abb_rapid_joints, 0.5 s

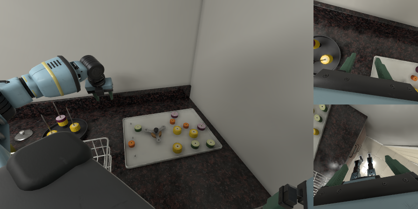R joints 170 18 -134 136 136 -46 74, 263 -111 271, 16 0 -99, 0 -100 0, 110. L joints 89 85 -80 94 70 -80 -123, 428 623 180, 29 29 -91, 73 -69 1, 57. Torso joints 522. Base. Head 35 34. Camera 76 51 554, 68 47 -56, 57 -82 0
T_ROB_R: MoveAbsJ [169.7,17.6,-134.2,136.0,135.8,-46.2,73.8], vmax, fine, tool0;
T_ROB_R: g_MoveTo 110.0;
T_ROB_L: MoveAbsJ [89.3,84.5,-79.5,93.7,69.6,-79.7,-122.9], vmax, fine, tool0;
T_ROB_L: g_MoveTo 57.3;
Set_torso [521.8];
Set_base [0.0,0.0,0.0];
Set_head [34.9,34.1];

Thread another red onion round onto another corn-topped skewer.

T_ROB_R: MoveAbsJ [169.7,17.6,-134.2,136.1,135.7,-46.2,73.8], vmax, fine, tool0;
T_ROB_L: MoveAbsJ [91.3,70.2,-85.6,89.4,67.2,-74.6,-123.3], vmax, fine, tool0;
Set_base [0.0,-0.1,0.0];
Set_head [34.8,34.1];
